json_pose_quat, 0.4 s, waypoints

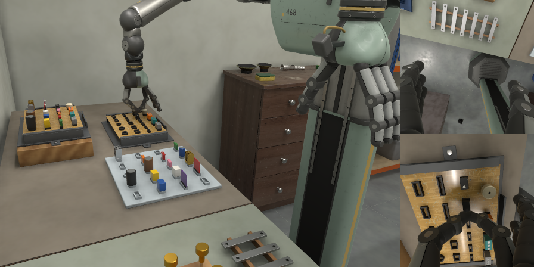R 402 -506 60, -2 0 -100, -99 15 2, 0, tips 0 -6 143, 23 77 145, 0 5 146, -23 78 145. L 399 311 273, 0 1 -100, 0 -100 -1, 126, tips 0 76 145, 23 -74 147, 0 -74 147, -23 -74 147. Base. Camera 860 598 433, -52 -77 -37, -84 55 3
{"right": {"position": [0.402, -0.506, 0.060], "rotation": [0.008, 0.652, -0.758, -0.008], "gripper": 0.000, "thumb": [0.000, -0.006, 0.143], "index": [0.023, 0.077, 0.145], "middle": [0.000, 0.005, 0.146], "ring": [-0.023, 0.078, 0.145]}, "left": {"position": [0.399, 0.311, 0.273], "rotation": [0.004, -1.000, 0.000, 0.002], "gripper": 0.126, "thumb": [0.000, 0.076, 0.145], "index": [0.023, -0.074, 0.147], "middle": [0.000, -0.074, 0.147], "ring": [-0.023, -0.074, 0.147]}, "base": [0.000, 0.000, 0.000]}

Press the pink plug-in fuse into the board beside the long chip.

{"right": {"position": [0.403, -0.497, 0.078], "thumb": [0.000, -0.010, 0.142], "index": [0.023, 0.093, 0.136], "middle": [0.000, 0.002, 0.142], "ring": [-0.023, 0.092, 0.137]}}
